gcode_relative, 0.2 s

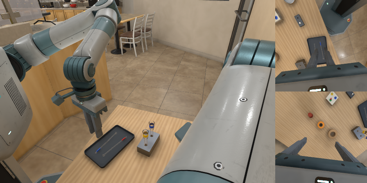R 622 -359 205, 0 0 -100, 0 100 0, 128. L 374 -33 101, 0 1 -100, -65 76 1, 26. Camera 461 -487 549, 14 83 -54, 98 -20 -4

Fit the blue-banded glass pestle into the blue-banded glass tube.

T2 G91 G1 X-2.9 Y-2.6 Z-11.9 A-0.2 B0.1 C1.6 S26.4
